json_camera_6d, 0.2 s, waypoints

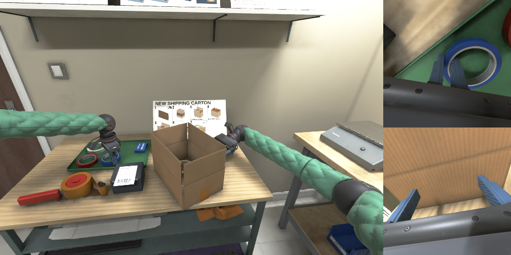R 95 117 839, -81 42 -40, -56 -37 75, 108. L -392 170 885, 0 90 44, -70 -31 64, 13. Base. Camera 572, 0 -90 -44
{"right": {"position": [0.095, 0.117, 0.839], "rotation": [-0.168, -0.830, -0.532, -0.557, -0.365, 0.746], "gripper": 0.108}, "left": {"position": [-0.392, 0.170, 0.885], "rotation": [-0.715, 0.304, -0.629, -0.699, -0.313, 0.643], "gripper": 0.013}, "base": [0.000, 0.000, 0.000]}

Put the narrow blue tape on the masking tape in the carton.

{"right": {"position": [0.095, 0.116, 0.838], "rotation": [-0.168, -0.830, -0.533, -0.557, -0.366, 0.746], "gripper": 0.108}, "left": {"position": [-0.374, 0.121, 0.857], "rotation": [-0.721, 0.307, -0.621, -0.693, -0.320, 0.646], "gripper": 0.007}, "base": [0.000, 0.000, 0.000]}
